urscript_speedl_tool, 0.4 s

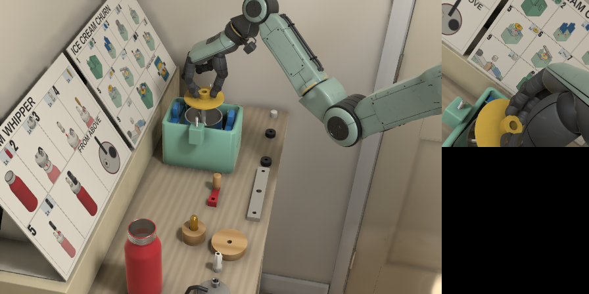R -7 854 1363, -1 100 -3, -99 0 14, 23, tips 20 36 149, 31 78 150, 8 78 150, -14 51 68. Camera 1068, 2 60 80, 100 -4 0

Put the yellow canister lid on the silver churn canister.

speedl(in_tool([-0.003, 0.000, 0.089, 0.00, 0.00, 0.00]), a=5)
rq_move(236)
set_thumb([0.000, 0.000, 0.000])
set_index([0.000, 0.000, 0.000])
set_middle([0.000, 0.000, 0.000])
set_ring([0.000, 0.000, 0.000])
